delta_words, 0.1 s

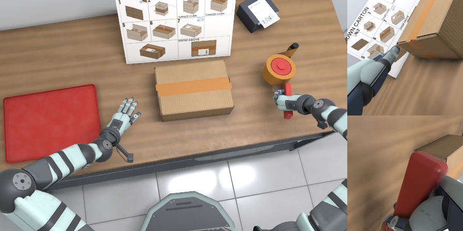R 405 1105 365, 20 72 67, -93 35 -9, 12, tips 15 22 104, 18 45 104, 3 50 105, -10 43 100. L -155 1100 259, 4 99 15, -32 16 -93, 25, tips 47 -87 62, 22 -120 81, 4 -129 86, -14 -120 85. Base. Camera 1222, 1 97 26, 100 -1 0

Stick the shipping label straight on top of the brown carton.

R down 43 tipaway 13 ccw 7 tipright 1 close 12t496525490i499493497m501487493r501494497 L right 0 open 1t500500500i500500501m500500500r500497496 B500500500
